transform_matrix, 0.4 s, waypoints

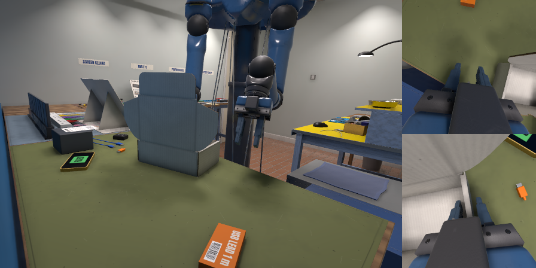R 590 -113 33, 53 -1 -84, -2 -100 0, 35. L 602 236 121, 46 1 -89, 4 -100 1, 39. Base. Camera 1169 379 272, -87 -44 -23, -46 89 4
right matrix: 0.845 -0.017 0.535 0.590 -0.013 -1.000 -0.011 -0.113 0.535 0.002 -0.845 0.033; gripper: 0.035
left matrix: 0.887 0.045 0.460 0.602 0.043 -0.999 0.014 0.236 0.460 0.008 -0.888 0.121; gripper: 0.039
base: 0.000 0.000 0.000

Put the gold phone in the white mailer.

right matrix: 0.816 0.082 0.572 0.563 0.059 -0.997 0.059 -0.124 0.575 -0.015 -0.818 0.120
left matrix: 0.900 0.083 0.427 0.687 0.078 -0.996 0.031 0.313 0.428 0.006 -0.904 0.091; gripper: 0.073
